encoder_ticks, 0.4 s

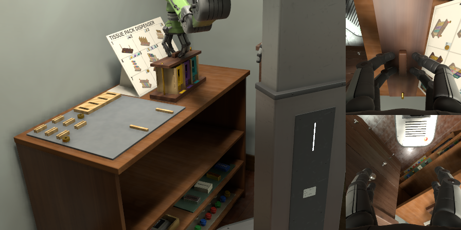R joints -17 -56 55 114 119 149 46, 260 -144 185, 0 0 -100, 0 100 0, 126, tips 18 -74 147, 18 74 147, -18 74 147, -18 -74 147. L joints -4 14 39 53 130 133 -6, 579 163 171, 0 1 -100, 77 64 1, 34, tips 19 25 146, 18 -25 145, -18 -22 146, -18 22 147. Torso joints 796. Base. Camera -1103 723 672, 87 -27 -41, -32 -94 -7
1856,1407,2676,3348,3404,3740,2574,126,18,-74,147,18,74,147,-18,74,147,-18,-74,147,2001,2203,2496,2646,3531,3566,1984,34,19,25,146,18,-25,145,-18,-22,146,-18,22,147,796,0,0,2048

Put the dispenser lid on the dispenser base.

1856,1405,2675,3351,3404,3740,2575,126,18,-74,147,18,74,147,-18,74,147,-18,-74,147,2003,2191,2533,2644,3503,3611,1952,10,19,23,147,18,-24,147,-18,-24,147,-18,24,147,796,0,0,2048
